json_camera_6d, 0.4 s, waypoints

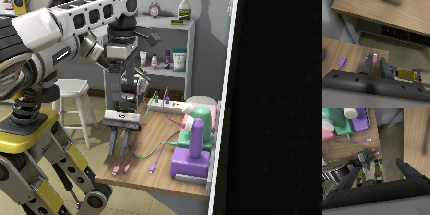R -96 -54 835, -2 89 45, -18 44 -88, 110. L -132 134 965, -16 96 -21, -98 -12 18, 24. Base. Camera 1438, 2 -89 -45
{"right": {"position": [-0.096, -0.054, 0.835], "rotation": [0.983, 0.101, -0.151, -0.181, 0.442, -0.879], "gripper": 0.110}, "left": {"position": [-0.132, 0.134, 0.965], "rotation": [-0.149, -0.238, -0.960, -0.976, -0.121, 0.182], "gripper": 0.024}, "base": [0.000, 0.000, 0.000]}

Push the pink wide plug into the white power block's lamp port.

{"right": {"position": [-0.096, -0.054, 0.835], "rotation": [0.983, 0.101, -0.151, -0.181, 0.442, -0.878], "gripper": 0.110}, "left": {"position": [-0.134, 0.142, 0.960], "rotation": [-0.147, -0.238, -0.960, -0.977, -0.117, 0.179], "gripper": 0.024}, "base": [0.000, 0.000, 0.000]}
